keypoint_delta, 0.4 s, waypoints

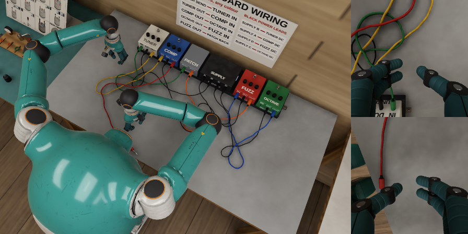R -126 1170 480, 0 100 0, 59 0 80, 22, tips 0 -20 145, 12 19 146, -12 19 147. L -231 1167 814, -1 100 1, -86 -1 51, 22, tips 0 20 146, 12 -19 147, -12 -19 146. Base. Camera 2087, 4 91 40, 100 -4 0

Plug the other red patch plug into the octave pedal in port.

R500501501498499496503499503t500500500i500500500m500500500 L500501501504500497497500501t500499500i500500500m500500500 B431500500
